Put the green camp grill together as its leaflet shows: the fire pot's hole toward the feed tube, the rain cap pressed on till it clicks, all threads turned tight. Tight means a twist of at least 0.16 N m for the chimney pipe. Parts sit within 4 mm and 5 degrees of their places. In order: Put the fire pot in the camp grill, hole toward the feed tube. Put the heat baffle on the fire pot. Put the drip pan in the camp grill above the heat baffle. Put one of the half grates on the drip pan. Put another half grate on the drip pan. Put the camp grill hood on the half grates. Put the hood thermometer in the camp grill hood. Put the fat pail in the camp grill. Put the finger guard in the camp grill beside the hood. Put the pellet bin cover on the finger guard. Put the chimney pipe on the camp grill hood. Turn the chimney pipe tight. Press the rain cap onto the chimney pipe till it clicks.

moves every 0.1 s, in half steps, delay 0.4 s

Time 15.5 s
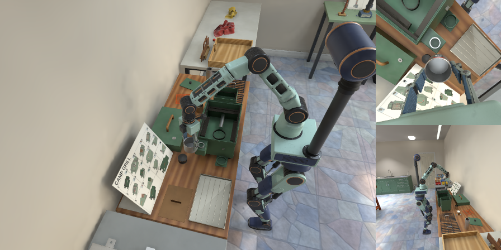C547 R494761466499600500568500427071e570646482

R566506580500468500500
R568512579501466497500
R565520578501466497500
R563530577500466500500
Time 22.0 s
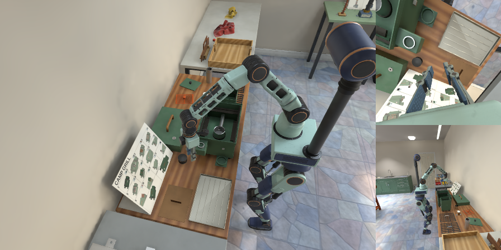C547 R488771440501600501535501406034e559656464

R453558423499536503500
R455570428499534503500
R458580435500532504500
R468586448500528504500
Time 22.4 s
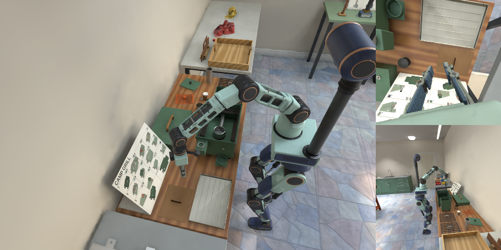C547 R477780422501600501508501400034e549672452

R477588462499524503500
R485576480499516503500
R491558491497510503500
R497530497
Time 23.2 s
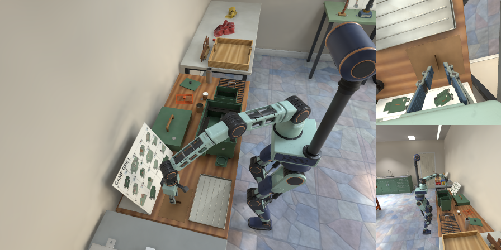C547 R467810405500600500474500403034e540706438

hold
hold
R503512503
R510526507
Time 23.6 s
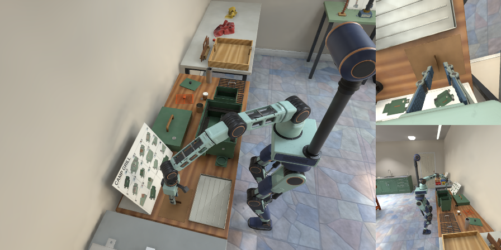C547 R467810405500600500474500403034e540705438

R507538506500502500500
R501538502
R500536500
R500526500
R500514500
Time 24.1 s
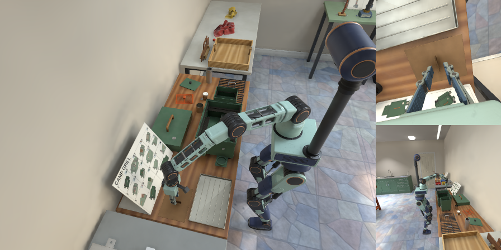C547 R468813406500600500474500403034e540707438

hold
hold
hold
R500500500500500500466
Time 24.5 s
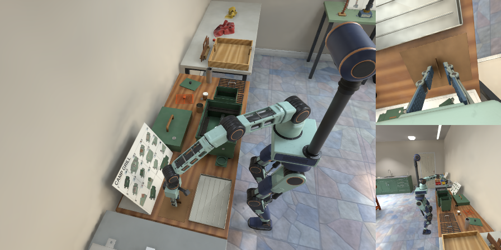C547 R468820406500600500473500404034e539711438

hold
hold
hold
hold
hold
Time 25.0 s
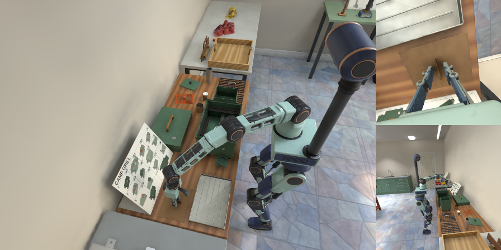C547 R468820406500600500474500404021e539711438

hold
hold
hold
hold
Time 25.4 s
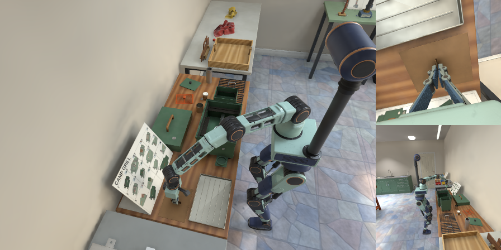C547 R468820406500600500474500404003e539711438

R500476500
R501448502500498500500
R502414504501494502500
R507396510500490500500
R512388521499486498500
R518388531499484498500
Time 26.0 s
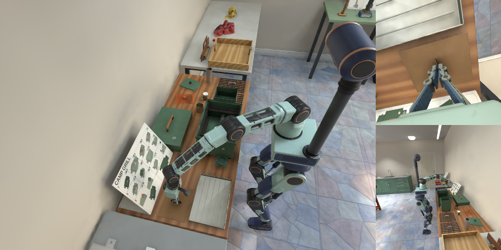C547 R468818406500600500474500404003e540707438

R525394541502480499500
R532398553502478499500
R538412562501476497500
R542420571499474498500
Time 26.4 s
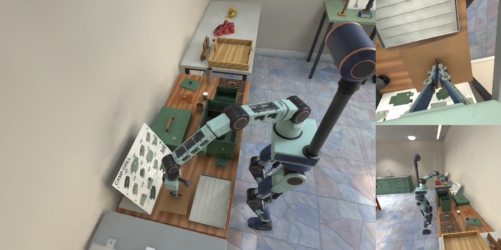C547 R470796409500600500483500402003e544687443

R547430576499472498500
R548438579501470497500
R552448582501468497500
R554456588501468497500
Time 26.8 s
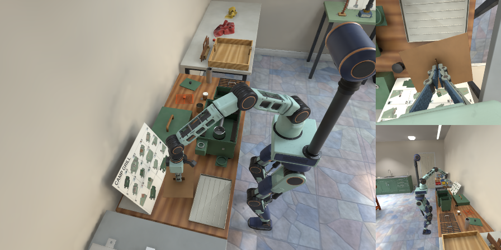C547 R477776421499600500501500400003e553666453

R555464589501470497500
R556468591501468497500
R557474591501468497500
R556480591499468498500
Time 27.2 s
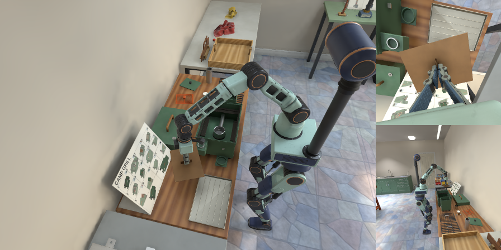C547 R488764439499600500524500403003e564651465

R556486593499468498500
R556488591501468497500
R557492591502468499500
R558496592502468499500
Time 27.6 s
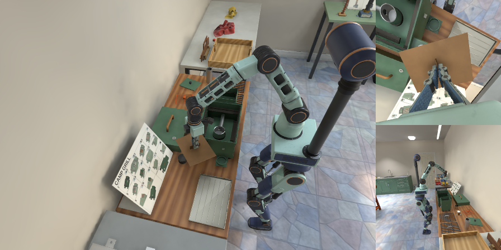C547 R500758459499600500546500411003e576642475

R558502592501468497500
R554506588501468497500
R554508588500466500500
R557512589500466500500
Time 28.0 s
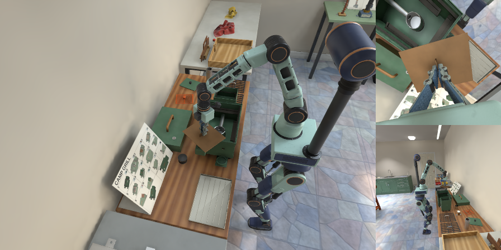C547 R512756479499600500567500426003e587637482

R554518588502466499500
R552524584501466497500
R547534576501464497500
R537542558500468500500
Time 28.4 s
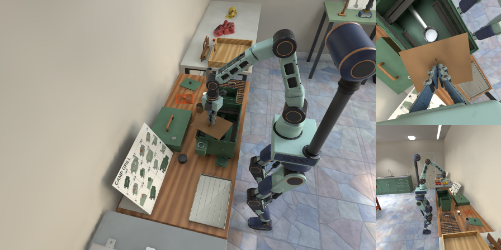C547 R525758499499600499584501445003e594635486

R521546532500480500500
R507542510
R499526498
hold
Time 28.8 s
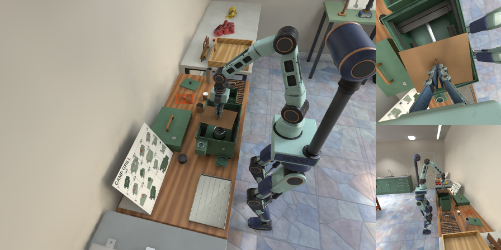C547 R535765517500600499595500470003e594636493

hold
hold
hold
hold
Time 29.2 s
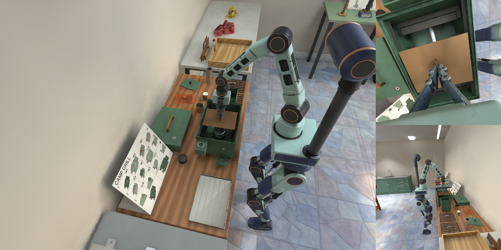C547 R537773519500600499597500475003e591638496

hold
R502510504
R502522504501500502500
R502524504
R501520502
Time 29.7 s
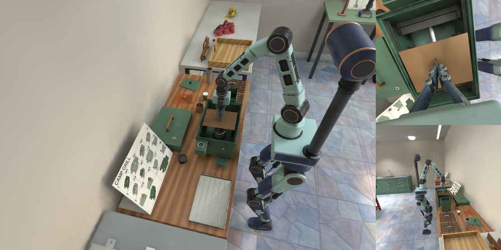C547 R537773519500600500597500475003e591638496

R500522500
R500530500
R502538499
R502544499
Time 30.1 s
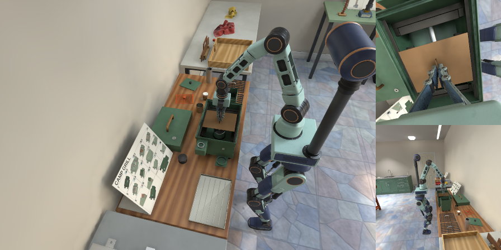C547 R537778520499600500597501475003e588640499

R500546500
R500542500
R500532500
R500520500
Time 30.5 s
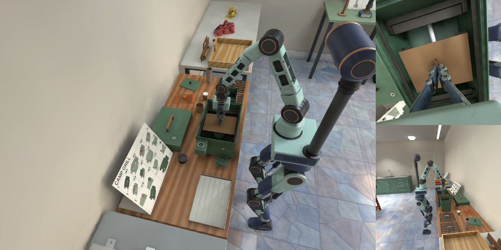C547 R537787520499600500597501475003e582644502

R500514500
R500510500
R500506500
hold
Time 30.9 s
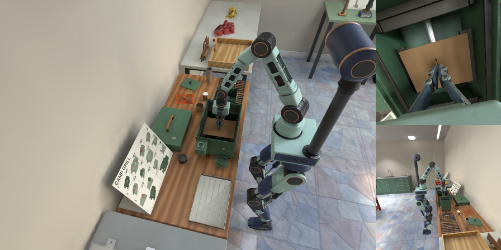C547 R537795520499600500597501475003e577648505

hold
R500504500498500501514
R500502500
hold
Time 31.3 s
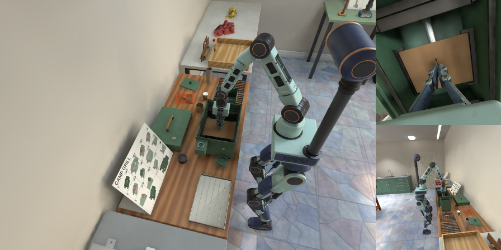C547 R537796520499600500597501475003e576649506

hold
hold
hold
hold
R500476500
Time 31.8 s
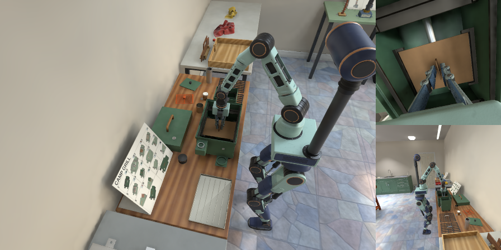C547 R537796520499600499597501475020e576649506

R499448498500502500495
R500420489500506500500
R494406476500512500500
R490410452501522497500
R486426428499528498500
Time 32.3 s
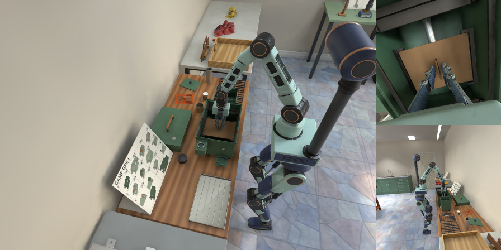C547 R537793520498600499597501474020e580646504

R479446409500530500500
R479462398499532498500
R477478394499532498500
R477488394500530500500
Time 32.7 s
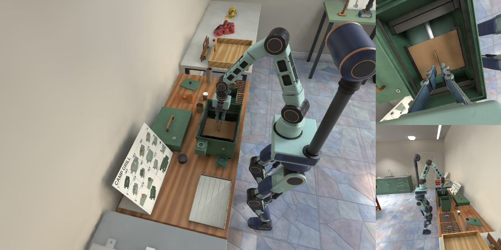C547 R535774512499600500593501463015e591637492

R478494390500530500500
R478500390498530501500
R477508392497530499500
R477512392498530501500
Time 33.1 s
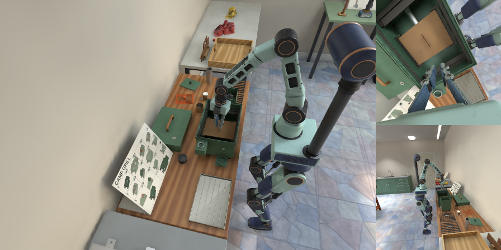C547 R531766490499600501581501442015e593635482

R477516388498532501500
R478518392498530501500
R477524392498530501500
R477526394500528500500
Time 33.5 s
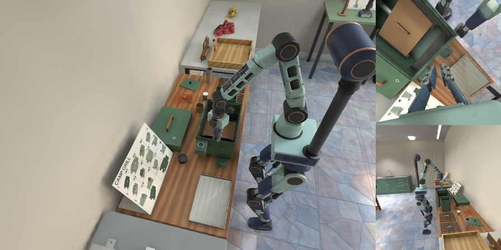C547 R526767466500600501566501425015e587636475

R477528394500528500500
R478530392498530501500
R480534395499530503500
R478536396499528503500
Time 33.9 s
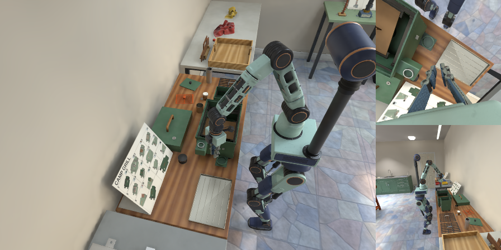C547 R521771442500600501547501412015e578642465

R479540398499528503500
R478542400499528503500
R480546400498528501500
R480550404498528501500
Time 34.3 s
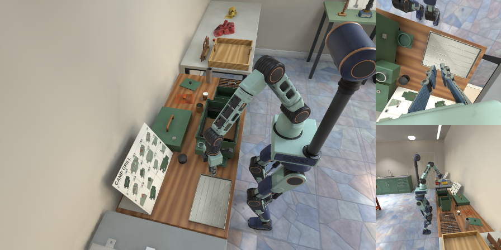C547 R517778418501600501526501404015e569650450

R480556406499528503500
R482560410497528503500
R484566420497528503500
R484568435499526503500
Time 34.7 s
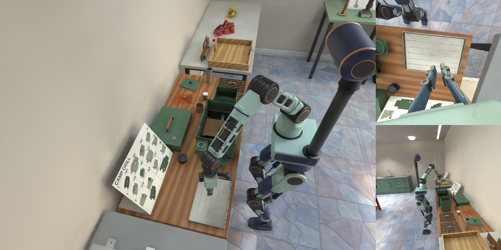C547 R512788395501600501505501400015e563664435

R490562457499520503500
R495550478497514503500
R496526495
R497508499498502501500
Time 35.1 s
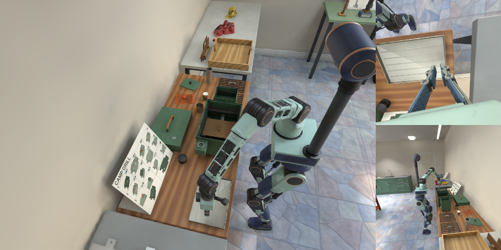C547 R509802377501600501483501401015e559681421

hold
hold
hold
hold
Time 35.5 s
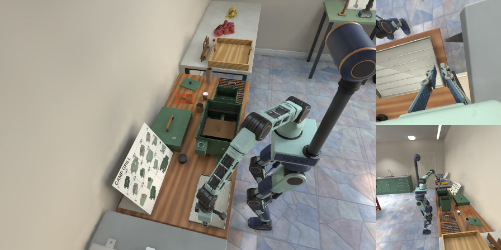C547 R508811372500600501475501403015e559687418

hold
R502510505
R504524509
R503534507
R502538504
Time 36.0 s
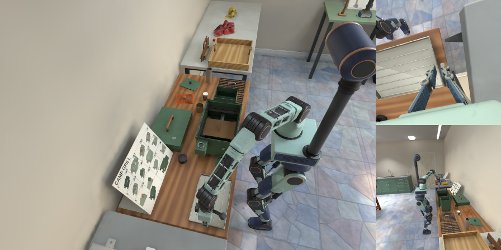C547 R508811372500600500475500403015e559687418

R500532500
R499522498
R500512500
hold
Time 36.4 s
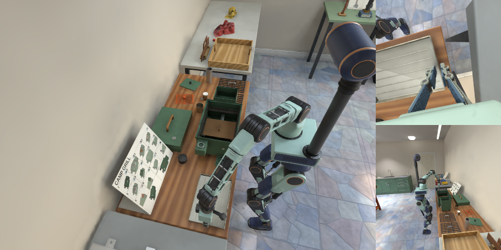C547 R509817374501600500475501403015e557690418

hold
hold
hold
R500504500
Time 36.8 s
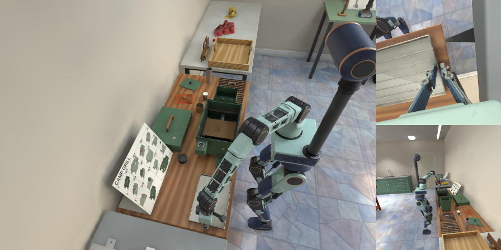C547 R508820373500600500475500403015e557692417

R500508500
R500510500
R500500500
hold
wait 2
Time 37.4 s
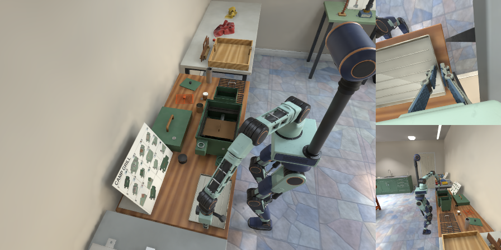C547 R508821373500600500475500403015e557693417

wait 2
R500502500
R500504500498500501485
hold
R500504500500500500500
hold
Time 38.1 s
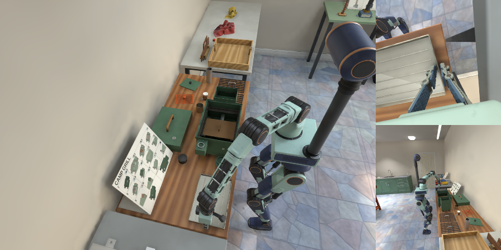C547 R508821373500600500475500403015e557693417

hold
hold
hold
hold
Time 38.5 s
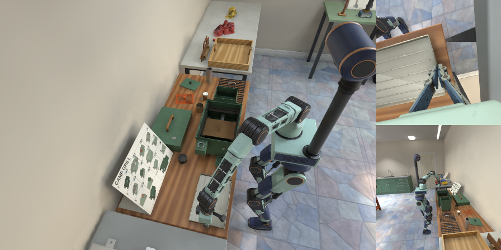C547 R508821374500600500474500403003e557693417

R500490500495498502500
R501476502488498503500
R501454506483500505500
R502440510478500505500
R505430515476500506500
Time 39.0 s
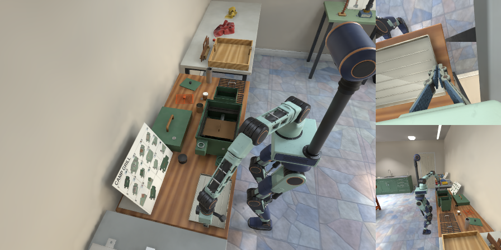C547 R509821374500600499474499403002e557691418

R506424519474500505500
R507422525472500506500
R507422530472500506500
R511426535472500506500
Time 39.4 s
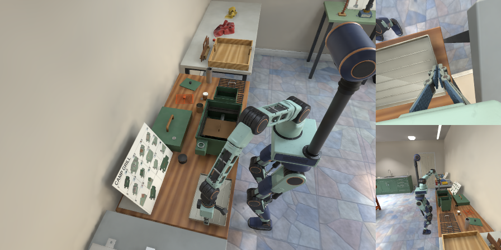C547 R509811375496599485475484404002e556676429

R512428538472500506500
R512430543471500504500
R513432545471498504500
R516434550471498504500
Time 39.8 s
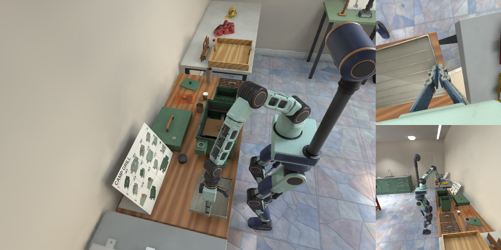C547 R510794381490593464477462410002e556662453

R514436551471500504500
R514434546471500504500
R512430543471498504500
R511420539474498505500
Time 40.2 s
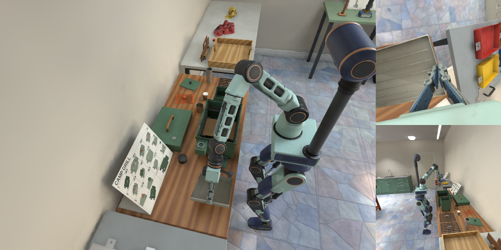C547 R513779391485582445480442421002e557658484

R507412530478500505500
R505406517488500503500
R502400510
R499394507
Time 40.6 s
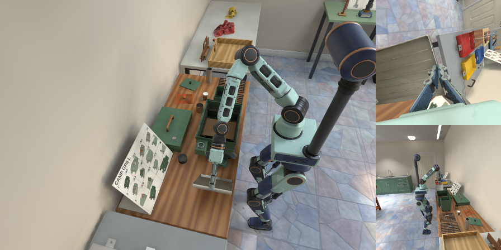C547 R516764401481567428483426435003e565664516

R495398509
R488402523500500500500e558464498
R483406540
R479412557
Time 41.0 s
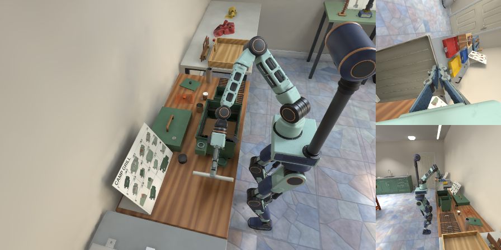C547 R517743405480561423485421441003e579656520

R479422566
R478434575
R481442585
R484450592
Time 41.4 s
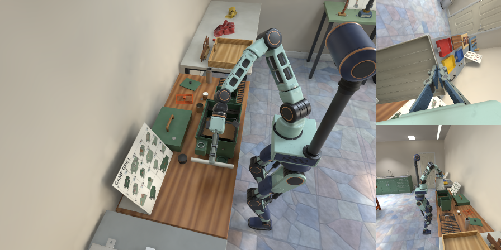C547 R515722412480561423485421441003e592650521

R488454597
R493460599
R496468600
R502474604
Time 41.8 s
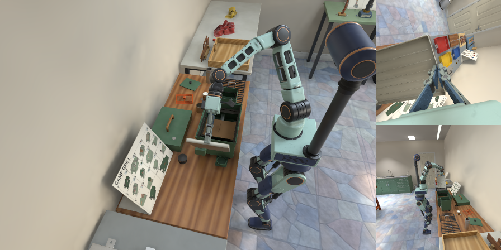C547 R511708428480561423485421441003e601650526

R508480603e530518528
R516486605e532520527
R520492605e533520525
R527498602502500499500e535518524
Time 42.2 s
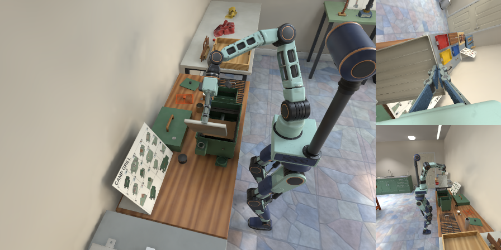C547 R510700450480561423485420441003e608652532

R533504599e536518523
R540510596e538520521
R544518594e539522520
R548526588e541524519
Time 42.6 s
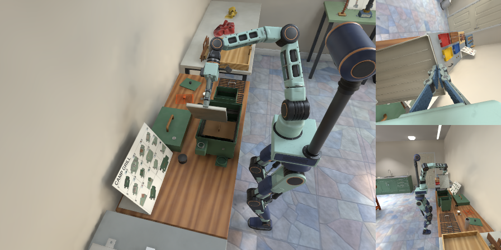C547 R514697472480560423485420441003e616657538

R551536580e543524518
R550548568
R542552549
R526550530
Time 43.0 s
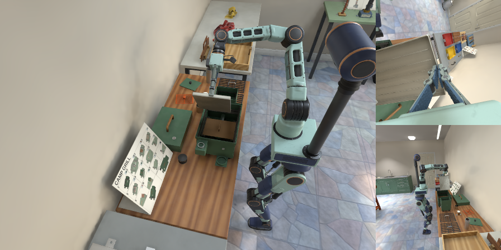C547 R522700493479561423485420441003e626662543

R514544516
R504524505
hold
hold
